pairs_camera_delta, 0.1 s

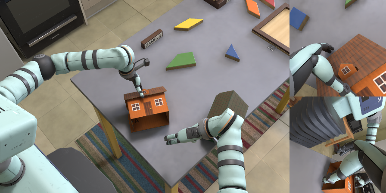R 119 149 1040, -17 29 94, -98 6 -20, 70, tips 13 -2 105, 17 81 105, 4 81 105. L -11 -9 1224, 39 89 24, 9 22 -97, 81, tips 12 26 93, 18 -105 94, 4 -105 95. Base. Camera 1115, -7 -53 -85

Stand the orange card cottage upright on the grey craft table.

R: position x=+0 y=+0 z=+0 grip=+1 thumb thumb_x=+0 thumb_y=-1 thumb_z=-1 index index_x=+0 index_y=+0 index_z=+0 middle middle_x=+0 middle_y=+0 middle_z=+0 | L: position x=+2 y=+4 z=+0 rotation rx=+0.1 ry=+0.0 rz=+0.0 thumb thumb_x=-1 thumb_y=+0 thumb_z=+0 index index_x=+0 index_y=+0 index_z=-1 middle middle_x=+0 middle_y=+0 middle_z=+0 | base forward=+0 left=+0 turn_left=+0.0
